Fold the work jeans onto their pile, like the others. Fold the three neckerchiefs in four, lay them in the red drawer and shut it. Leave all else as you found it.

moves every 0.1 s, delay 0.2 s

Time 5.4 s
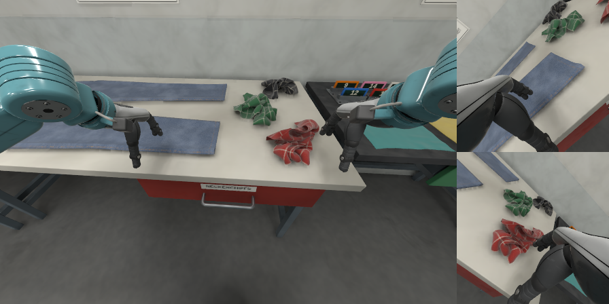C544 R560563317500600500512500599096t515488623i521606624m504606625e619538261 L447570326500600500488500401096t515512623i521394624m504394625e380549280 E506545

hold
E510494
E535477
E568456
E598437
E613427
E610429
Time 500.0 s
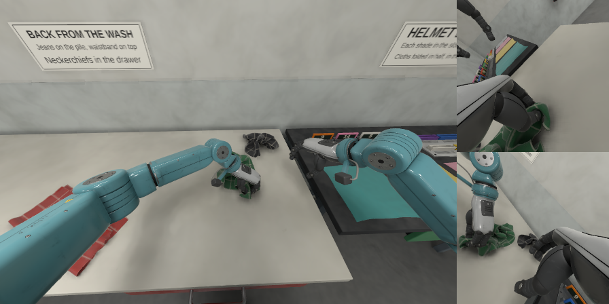C542 R558593337491598519459479589060t515509625i521584626m504584626e614583257 L517628336501600500400501502000t515456621i517442625m504446623e436574298 E500542

L499472500500496498500
L499470500500496499500
L498469500500496499500
L498469500500495498500e490485504
L497468500500495498500
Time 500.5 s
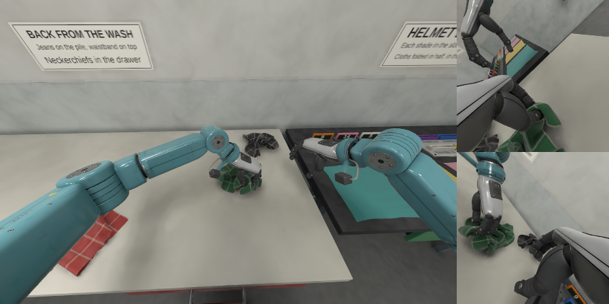C542 R558593337491598519459479589060t515509625i521584626m504584626e615583257 L517614336503600501400503495000t515456621i517442625m504446623e431569300 E500542

L496468500500494497500
L494466500501492494500
L491464500503490492500
L486461500504488491500
L483460501503488491500t504480491
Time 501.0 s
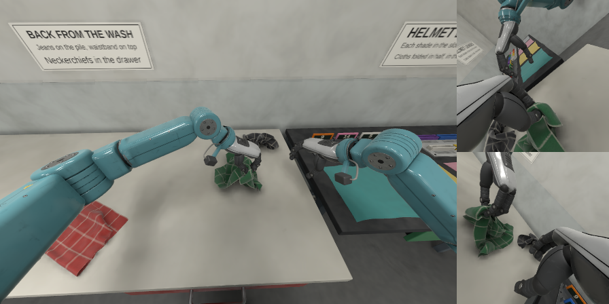C542 R558593337491598519459479589060t515509625i521584626m504584626e614583257 L514595337512599504403512481000t515456621i517442625m504446623e422562301 E500542

L481460501503488491500
L481459501503488491500i503519492m501506497e473487493
L480459501503488491500i503520492
L481460501503488491500
L483462500504488491500t501480490
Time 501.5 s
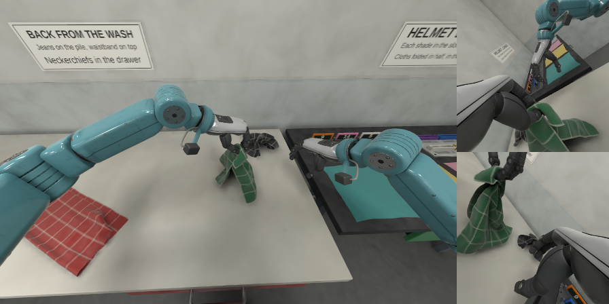C542 R558593337491598519459479589060t515509625i521584626m504584626e615583257 L506575337524596513411528463000t517455621i521442625m504446623e410558298 E500542

L486464500504488491500m500506498
L489466500504488492500
L491467500505487493500m500507497
L493468499507487494500t502479490
L494469498508487494500
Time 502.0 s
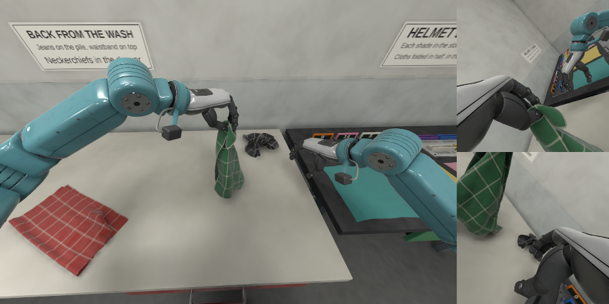C542 R558593337491598519459479589060t515509625i521584626m504584626e615583257 L498554338535589529429545446000t517455621i525446625m504446624e400553294 E500542

L495471497507486495500
L496472498507486495500
L497472498508486495500i494517493
L497473497508486494500
L496474497508486494500i496518492m501508497
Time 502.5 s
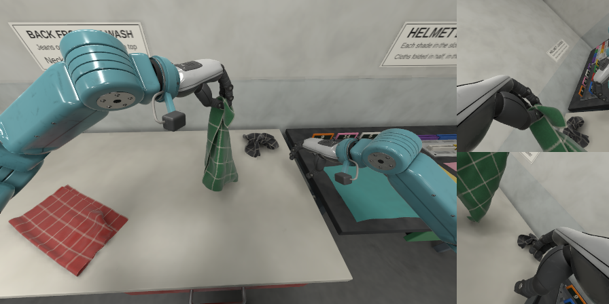C542 R558593337491598519459479589060t515509625i521584626m504584626e614583257 L496538338534580549449559438000t515455622i523445625m504446624e402549296 E500542

L497475497507487494500t505478489i501520491e512488507
L498478498507487495500e513486507
L499481497506488496500m501510495
L500485498505490497500m501510495
L501489498504493498500i502520491
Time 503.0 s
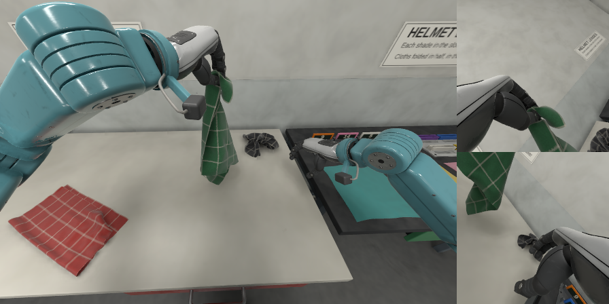C542 R558593337491598519459479589060t515509625i521584626m504584626e615583257 L494526337529571564469571437000t512456622i518444625m503445625e407544298 E500542

L500495499
L500498499501499500500
Lt506477489
L500500500
hold
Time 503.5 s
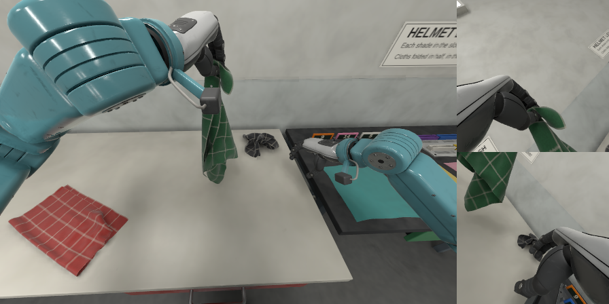C542 R558593337491598519459479589060t515509625i521584626m504584626e615583257 L494522337526567570476574438000t512456622i519445625m503445625e411541300 E500542

hold
hold
hold
hold
hold
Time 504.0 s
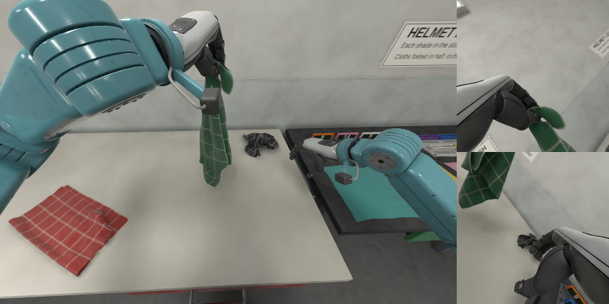C542 R558593337491598519459479589060t515509625i521584626m504584626e614583257 L494522337526567570476574438000t512456622i519445625m503445625e411541300 E500542

hold
R500498500 L500499500
R500493500e501493499 L500494499e507504501
R500486499e501484498 L500486499e511504500
R500480499e500478497 L501479498e512499498
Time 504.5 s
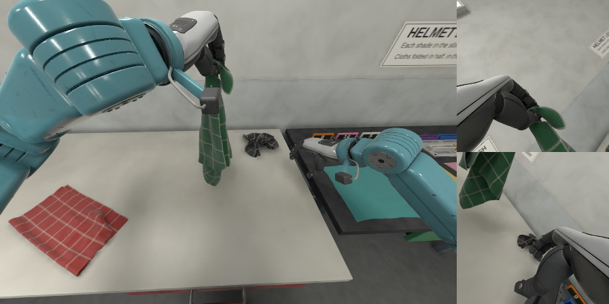C542 R558593337491598519459479589060t515509625i521584626m504584626e615583257 L494522337525567570476574438000t512456622i519445625m503445625e411541300 E500542

R500475499e500475498 L500475499e512494497
R500472500e500474500 L500473500e512490497
R500475500e500476499 L500476501501499500500e509489496
R500479500e499477498 L500478500e507488496
R500480500e499478497 L500479500e506488495
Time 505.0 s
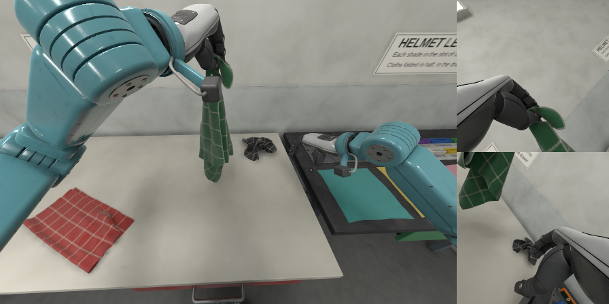C542 R558591341491598519459479589060t515509625i521584626m504584626e615582261 L494520340526567570476575438000t512456622i519445625m503445625e417550303 E500542

R500478500e499477498 L500478500e507487495
R500478500e499477498 L500479500e506487495
R500478501e499477498 L500478500e506486496
R500479500e499478498 L500479501e507487496
R500480500e499478498 L500480501e508488496
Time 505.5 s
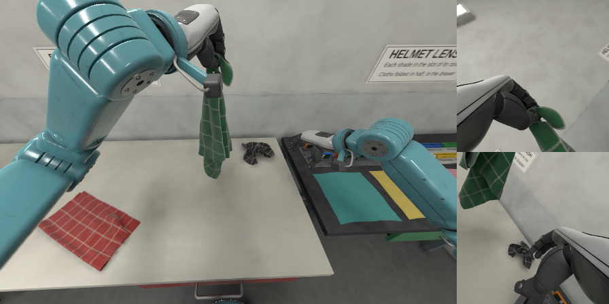C542 R558591344491598519459479589060t515509625i521584626m504584626e614582263 L494520343525566571476575438000t512456622i519445625m503445625e420555304 E500542

R500481500e499479498 L500481501e508489496
R500482501e499480498 L500482500e509491495
R500487501e499481496 L500487501499500500500e508495494
Le508501496
hold
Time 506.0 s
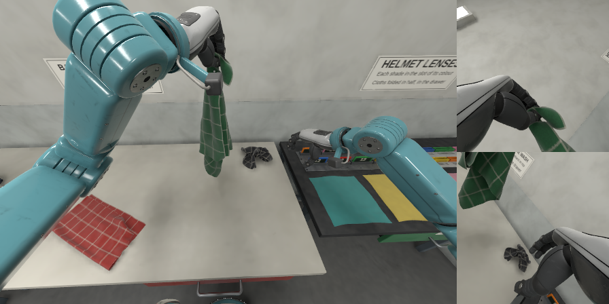C542 R558592347491598519459479589060t515509625i521584626m504584626e613581265 L494521346525566570476575438000t512456622i519445625m503445625e424560304 E500542

hold
hold
hold
hold
hold
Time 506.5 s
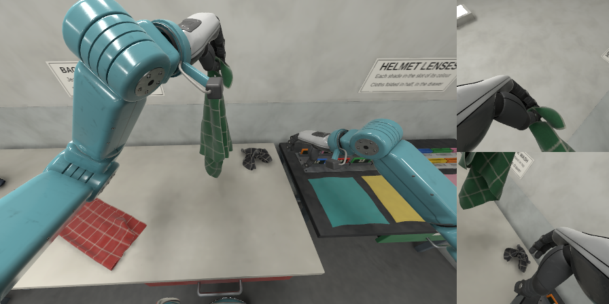C542 R558594347491598519459479589060t515509625i521584626m504584626e613581265 L494523347525567570476574437000t512456622i519445625m503445625e426562304 E500542

hold
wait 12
R497502500498500504500 L500499500500502500500
R494504501496501508500i500501500 L499499500500505500500
R491506501495501512500t500501500i500500499 L499500501500507500500
R489507501494501515500i500499500m500499500 L499500501500508500500
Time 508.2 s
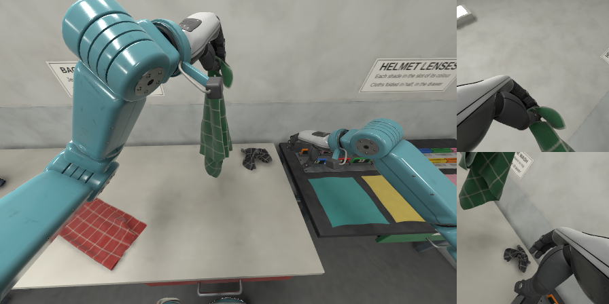C542 R558594347489598518460479589060t515509625i521584626m504584626e613581265 L494523347526567570476574438000t512456622i519445625m503445625e426562304 E500542

R489509502493502516500t500504500m500498499 L499500500500508500500
R488509502493502516500t500502500m500499499 L499500500500509500500
R488509502493501516500t500503500i500497500m500498500 L499500501500509500500
R488509502493501516500t500499500i500500499m501500500 L499500501500509499500
R488510502493502516500t500499500i500500499 L499500500500508499500
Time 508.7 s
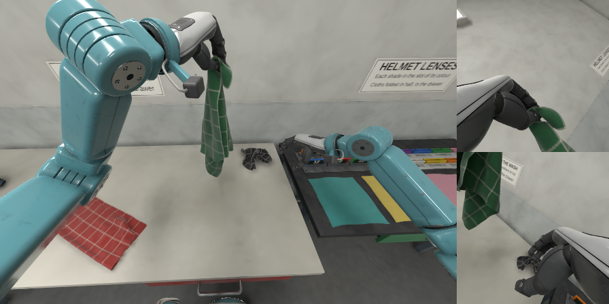C542 R551598348465593508467480592056t515512625i521583626m504582625e610586264 L494523347535567565467574442000t512456622i519445625m503445625e422564302 E500542

R487509502493502516500t500500499i499500500 L499500500500508500500
R487509502493502516500t500501500i500499500 L499500501500509500500
R487510502493501516500m499500500 L499500501500509500500
R487510502493501516500m499499500 L499500501500509500500
R487510501493502515500m499500500 L499500501500509500500
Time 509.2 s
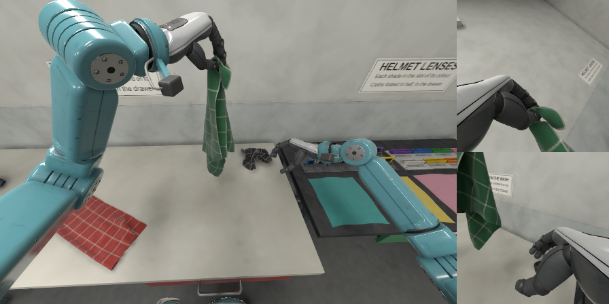C542 R543602349437577497476484596055t515512624i521581625m505582625e603593263 L494523347546567558458574448000t512456622i519445625m503445625e417566300 E500542

R486510501494502515500t500504500i500497500m500499500 L499500501500509500500
R486510502494501516500t500501500i500499500m501500500 L499500500500508500500
R486510502494502516500t500504500i500497500m500498500 L499500500500507500500
R486510502494502516500t500500499i500500501m500498500 L500499501500507499500
R485511501495502517500t500499500 L500499501500505500500
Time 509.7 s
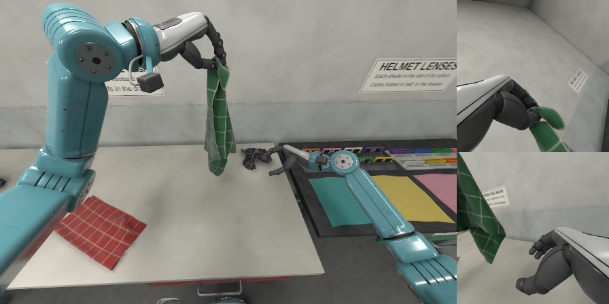C542 R536606349419558491481489598051t515514625i521579625m504582625e597598262 L494523347554567551451574455000t512456622i519446625m503445625e414566299 E500542

R485510501496503517500t500499500m500499500 L499500500500504500500
R485510501497503517500i500499499m500499500 L499500500500504500500
R485510501497503517500m500500501 L500500500500504500500
R484511501497503517500t500505500i500497499m500499500 L500500501500503500500
R483511502497503517500t500502500i500499500m500498500 L500500501500503500500
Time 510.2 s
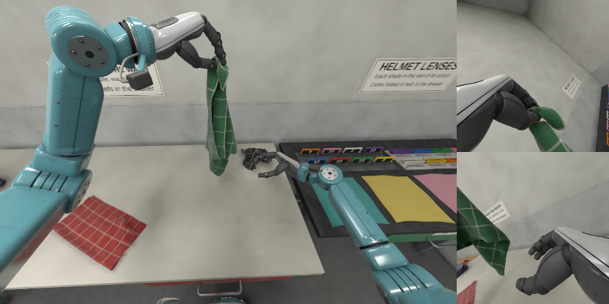C542 R527610350405530491488492599050t515514624i521579626m504579625e587605260 L494523347559567546447574459000t512456622i519446625m503445625e413566299 E500542

R483511502497503517500t500504500i500497500 L499500500500503500500
R483510501497503516500t500499500i500501500m500499500 L499500500500504500500
R483510501497503516500i500500501m500499500 L499500500500504500500
R483510502497503517500t499500500 L500500500500503500500
R483510502497502516500t500501500i500499500 L500500500500503500500
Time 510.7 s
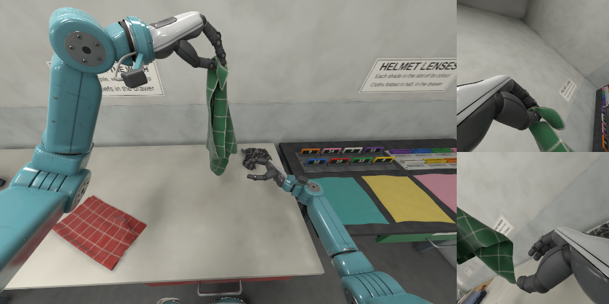C542 R519615351400499496496495600044t515518624i521576625m504578625e572611258 L494523347561567542444574463000t512456622i519446625m503445625e413566299 E500542

R485508501497502514500t500501500 L500500501500503500500
R488506501498502511500m500499500
R491505501498502508500 L500500500500502500500
R495503501499501504500
hold
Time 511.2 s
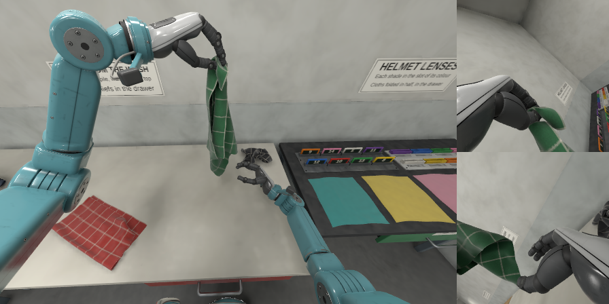C542 R511618352404473500501499600044t515517624i521576625m504577625e558611260 L494523347563567539443574466000t512456622i519446625m503445625e413566299 E500542

hold
hold
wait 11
R495500500
R489500500e499499501
R483500499t500504500i500497500m500498500e499499502
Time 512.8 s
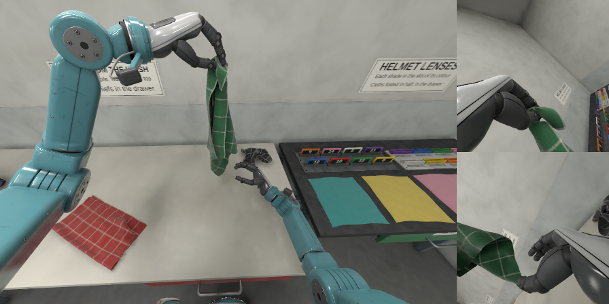C542 R510619352405469502502500600044t515517624i521576625m504576625e556611261 L494523347564567538442574466000t512456622i519446625m503445625e413566299 E500542

R480500499t500502500i500498500e497499502
R479500499t501505500i500497500e495499502
R479500500t500501500i500499500m500499500e496499503
R480501500e496498504
R482501499e497498504
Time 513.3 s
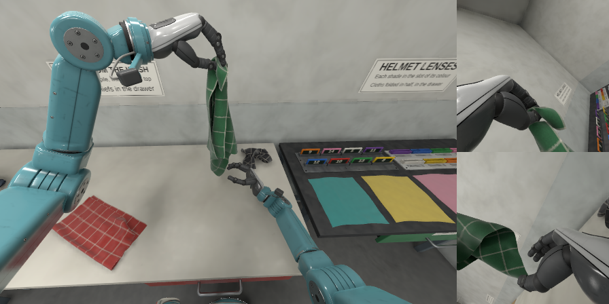C542 R501619352405469501501500600039t515520624i521574625m504574625e555610262 L494523347564567538442574466000t512456622i519446625m503445625e412566299 E500542

R486500499e497499503
R490500500e498499502
R494500500
hold
hold
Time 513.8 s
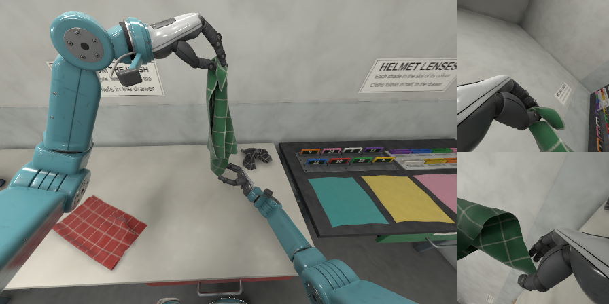C542 R492619352405469502502500600038t515520624i521573625m504574625e553609263 L494523347564567538442574466000t512456622i519446625m503445625e413566299 E500542

hold
Rt500501500
Rt500508498i500495499m500497499
Rt500502500i500498500m500498500
Rt500506499i500496499m500498499
Rt501513497i499492498m500495499
Rt500501500i500499500m500499500
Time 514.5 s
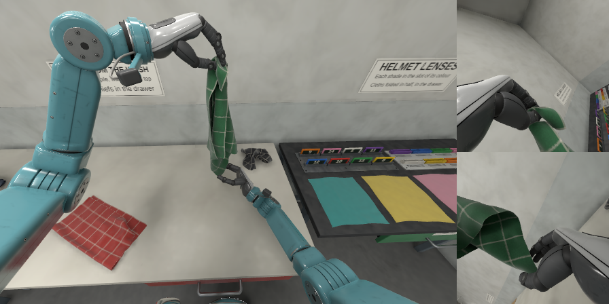C542 R492619352405469501502500600031t515525624i521570625m504572625e553610263 L494523347564567538442574466000t512456622i519446625m503445625e412566299 E500542

Rt500505499i500497500m500498500e504499502
Rt499493502i500504502m500502501
R501501500t500505500i500497500m500498500
R500501500t500495502i500501501m500499501
hold
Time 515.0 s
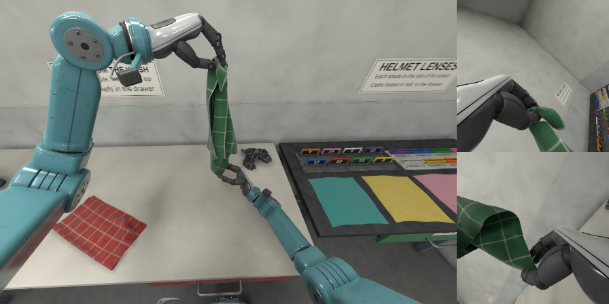C542 R492619352405469501502500600023t515530623i521567625m504569625e554609264 L494523347564567538442574466000t512456622i519446625m503445625e412566299 E500542

Rt500495501
Rt500501500i500498500m500497500
Rt500505499m500499499
Rt501510498i500494499m500497499
Rt500503500i500497500m500496500
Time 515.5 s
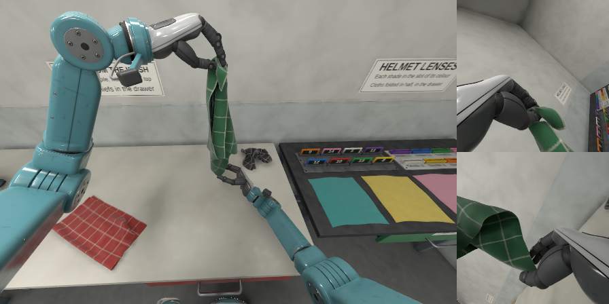C542 R492620352405469501502500600023t515528624i521566625m504567625e554609264 L494523347564567538442574466000t512456622i519446625m503445625e412566299 E500542

Rt500507498i500494498m500497499
Rt499498501i500500501m500499501
Rt499500500i500499500m500499500
Rt501508498i500495499m500497500
Rt500501501i500498500m500496500
Rt501506498i500496499m500498499
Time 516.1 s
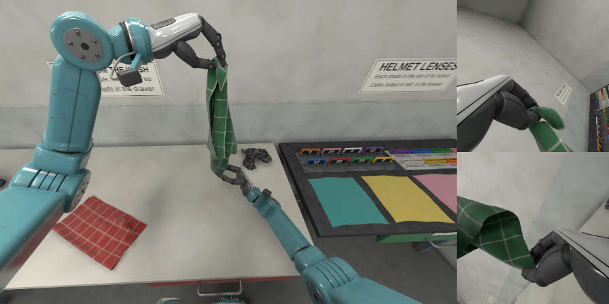C542 R492620352405469501502500600015t515533624i521562625m504564625e554609264 L494523347564567538442574466000t512456622i519446625m503445625e412566299 E500542

Rt499496501i500502501m500499500
hold
Rt499497502i500500501m500499501
R500500500500499500500t500500501i500499500m500501500
Rt501511497i500492498m500497499
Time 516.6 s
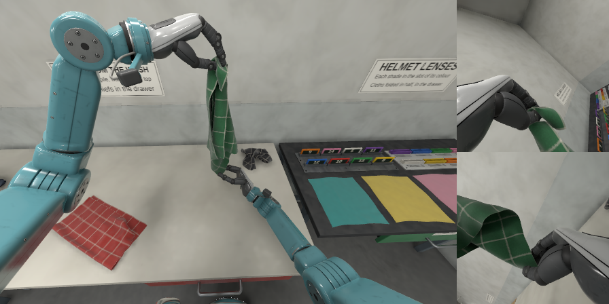C542 R492620352405469501502500600010t515535624i521559625m504560625e554609264 L494523347564567538442574466000t512456622i519446625m503445625e412566299 E500542

Rt500502500i500498500m500499500
Rt501509497i500494498m500496499
Rt500497502i500501501m500499501
Rt500501501i500497501m500496501
hold
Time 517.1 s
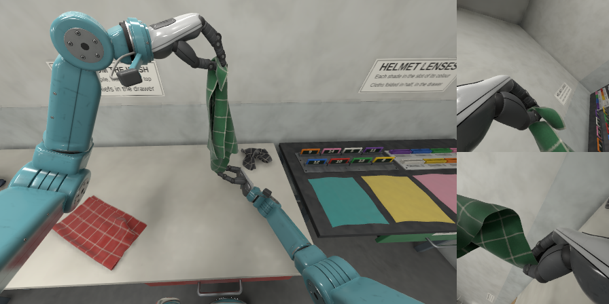C542 R492620352405469501501500600000t515541623i521554624m504558624e554609264 L494523347564567538442574466000t512456622i519446625m503445625e412566299 E500542

Rt500504500i500494500m500495500
Rt500505500i500493499m500494500
Rt500506499m500494499
Rt500506499m500494499
Rt501512496i499491497m500497498
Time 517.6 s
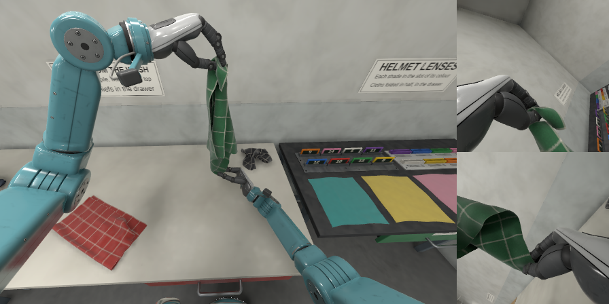C542 R492620352405469501501500600000t515540626i522551626m504551626e554609264 L494523347564567538442574466000t512456622i519446625m503445625e412566299 E500542

Rt503524490i498484493m500494496
Rt504534483i497478489m501490494
hold
R500500500t505532484m501491495
hold
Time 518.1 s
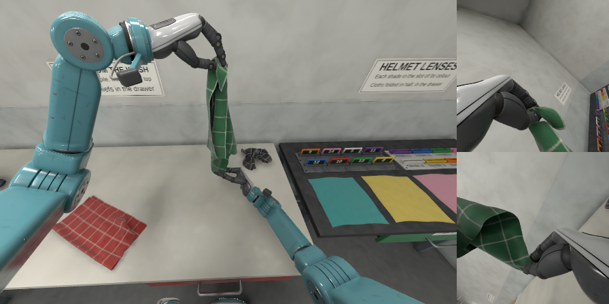C542 R492620352405469501501500600000t514541625i520550625m505549625e554609264 L494523347564567538442574466000t512456622i519446625m503445625e412566299 E500542

hold
hold
hold
hold
hold
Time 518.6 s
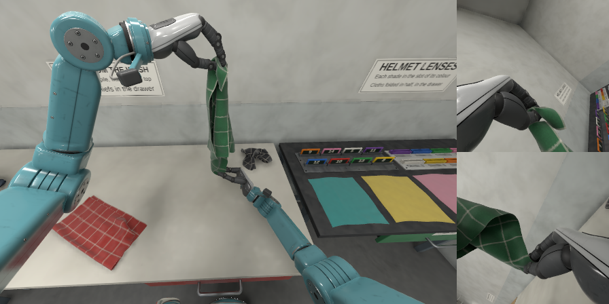C542 R492620352405469501501500600000t514542625i521549625m505549625e554609264 L494523347564567538442574466000t512456622i519446625m503445625e412566299 E500542

hold
hold
hold
hold
hold
hold
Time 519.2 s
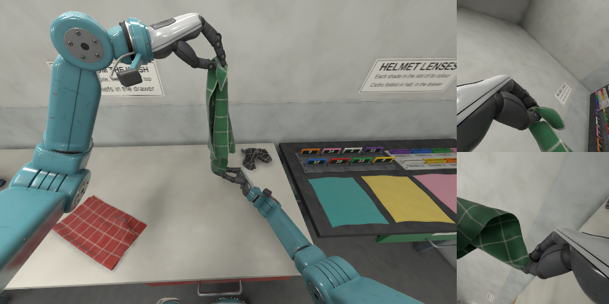C542 R492620352405469501501500600000t514542625i521549625m505549625e554609264 L494523347564567538442574466000t512456622i519446625m503445625e412566299 E500542

hold
R510496499500500496500 L493500501499500500500
R521492499501501492500 L484501501498499500500
R531487498502501487500e545505488 L476503501496499501500
R535483497502500484500t505530485e556499491 L472505502495499501500
R537482496502500483500e560491494 L470507503495499501500
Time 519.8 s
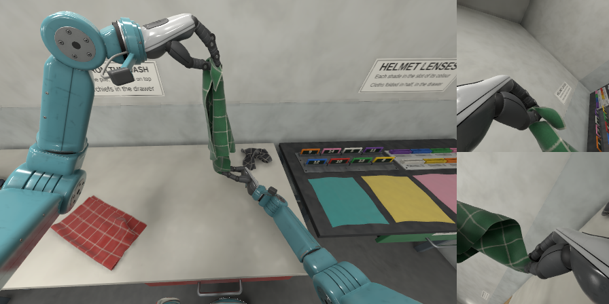C542 R498618352403477501501499600000t514543624i521550625m505550625e559610262 L490523347563568537442573464000t512456622i519446625m503445625e410566298 E500542

R535480497503501483500 L471508503495499501500
R532479497503501483500 L472509503495499501500
R529479497502501483500 L473510502495499501500
R526479498502500483500 L475511502495500501500
R523479498503500482500 L476512502495499501500
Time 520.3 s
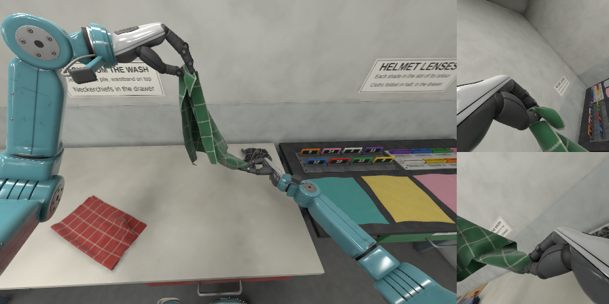C542 R516609350400508502502495600000t513543624i521549625m505551626e589605259 L475527349562572532442569457000t512456622i519446625m503445625e402567293 E500542

R519478499503500482500 L478512503495499501500
R517478499503501483500 L480512503494499501500
R514481499503502486500 L483512502494499500500
R510484497503501489500e517464506 L486511502494499500500
R507484497503501490500e509487497 L487511502494499500500
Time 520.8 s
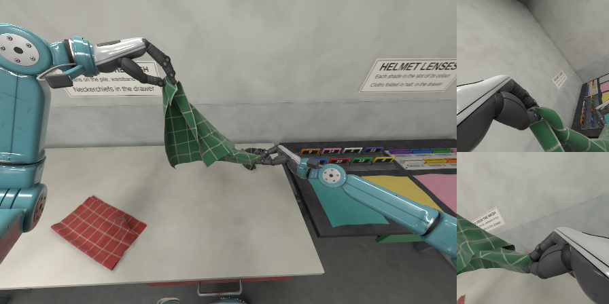C542 R528598349409540506501488599000t513544624i521549625m505552626e617573267 L462534350560576525442563449000t512456622i519446625m503445625e395569288 E500542

R508482498504502488500e506496494 L484515502494499499500
R510479499505503486500 L481519502493499499500
R510476499506502484500 L481522502492499499500
R510474499506502483500 L481524503491498499500
R508474498506503483500 L483526503491498499500
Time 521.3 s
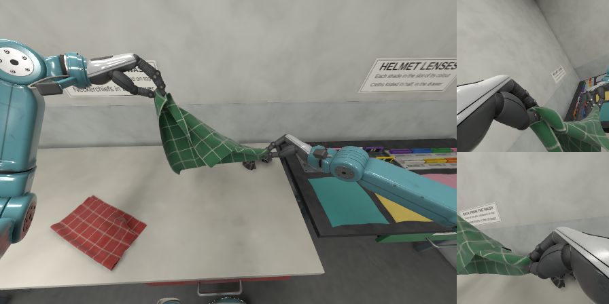C542 R532590348419557512501482598000t512544624i521549625m505553627e620569265 L455541350561577518443558442000t512456622i519446625m503445625e392571285 E500542

R507473499506503484500 L484527503491498500500
R505473499506502484500 L486527502492499500500
R504472499506502484500 L489528502492499499500
R502472498506502483500 L492529502491498499500
R500471498506503484500 L495529501491498499500
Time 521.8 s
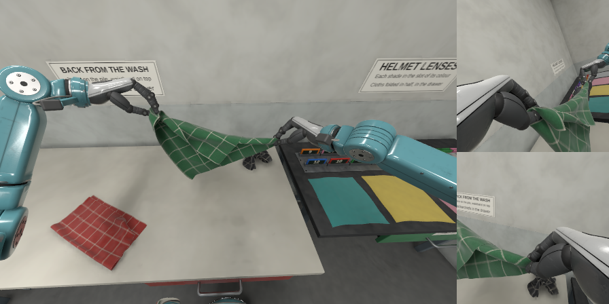C542 R537575348442578524498470595000t512545624i521549625m505553627e621561268 L446557351562578507446548431000t512456622i519446625m503445625e389576278 E500542

R497470499507504485500 L497531501490497497500
R493468499509505487500 L499533501488495494500
R487466498511506487500 L502536501486494492500
R482465498512506488500 L503538501486494491500
R478464498511506488500e473481532 L505539501486494491500i500519491
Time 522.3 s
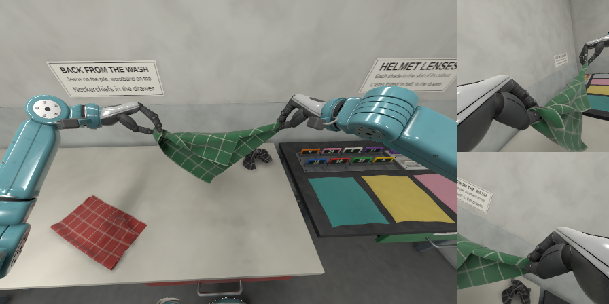C542 R536559348467586539496457590000t512544624i521549625m505553627e616555278 L445574351568573495455537419000t512456622i519446625m503445625e390582273 E500542

R476464498511506488500 L506538500486494491500
R475467498511506487500 L507536500486494491500m501510495
R475471499511506488500 L507535500487494491500
R476473499510506491500 L509532500488492491500i496517492
R476475499509505494500 L512529499490490491500
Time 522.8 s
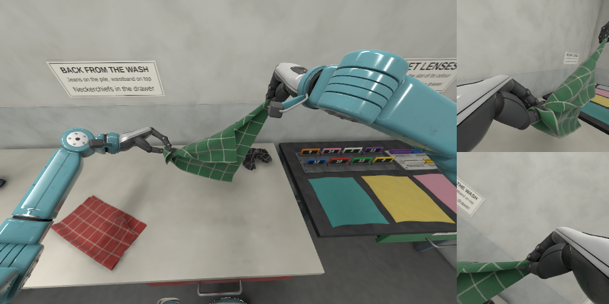C542 R524541347491580559494441580000t511545623i521549625m505554627e599544294 L449593351580559486469521407000t514456622i524448625m503445625e394591268 E500542

R475477499509504495500 L516526498491489491500
R474479499508504496500 L519525498491489490500
R475482499507504497500e468482510 L521522499492489491500
R476485499507503497500e472483507 L521519500493490492500e513514488
R480488500506503497500 L519514499494492493500
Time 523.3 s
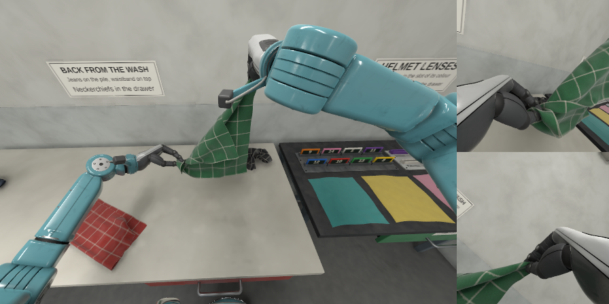C542 R512529347503571570495430571000t511544624i521549625m505554627e581534302 L458605351590542494490507401000t513456622i522448625m503445625e400600260 E500542

R484490500505502498500 L515510499495494495500
R491496500 L510508499497496497500
hold
hold
hold
